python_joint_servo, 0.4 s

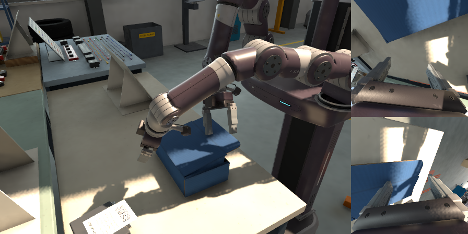R joints -22 29 8 122 -81 -24 93, 412 47 945, 20 51 -83, -29 84 45, 93. L joints -9 77 -13 52 -141 -58 135, 648 -23 929, 9 -56 -83, 58 70 -41, 94. Torso joints 707. Base. Camera 834 581 1404, -37 -77 -52, -89 45 -3
right.servo_j([-0.377, 0.514, 0.136, 2.138, -1.410, -0.421, 1.615])
right.gripper.move(0.093)
left.servo_j([-0.156, 1.346, -0.221, 0.901, -2.464, -1.018, 2.362])
left.gripper.move(0.094)
torso.move(0.707)
base.move(0.000, 0.000, 0.000)

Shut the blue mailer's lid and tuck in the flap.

right.servo_j([-0.376, 0.516, 0.134, 2.137, -1.414, -0.423, 1.620])
right.gripper.move(0.094)
left.servo_j([-0.240, 1.133, -0.129, 1.252, -2.455, -0.697, 2.278])
